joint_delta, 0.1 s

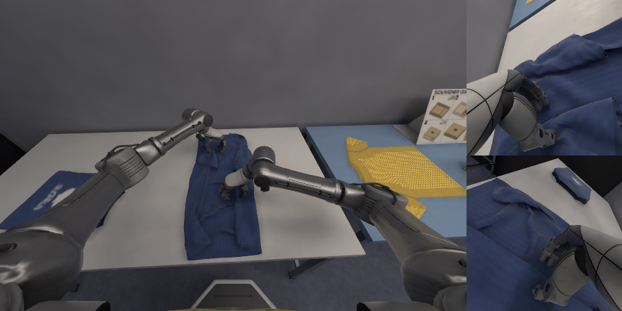R joints 43 36 -61 117 63 -65 -15, 488 -7 26, 0 -5 -100, -3 100 -5, 41, tips 14 22 134, 25 79 135, 6 79 135, -11 79 131. L joints 59 25 -50 62 74 -65 -32, 759 97 32, -5 13 -99, -37 92 14, 43, tips 14 -20 134, 25 -80 135, 6 -79 135, -11 -78 131. Torso joints 746. Base. Head 0 46. Camera 137 0 645, 69 0 -72, 0 -100 0

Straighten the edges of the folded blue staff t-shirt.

R500500500500500500500499t500501500i500499500m500500500r500499500 L500500500500500500500497t500498500i500501500m500499500r500499500 E500500
